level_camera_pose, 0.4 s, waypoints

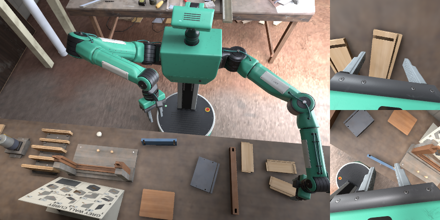R -91 851 420, 7 94 -34, -80 -15 -58, 45. L 636 1216 138, -2 100 0, -41 -1 -91, 89. Base. Camera 1269, -5 88 47, 100 5 0
R477713355507594466420485442045 L659804284498600500459499409089 B500500500

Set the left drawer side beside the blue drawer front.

L659814285499600499459499409089
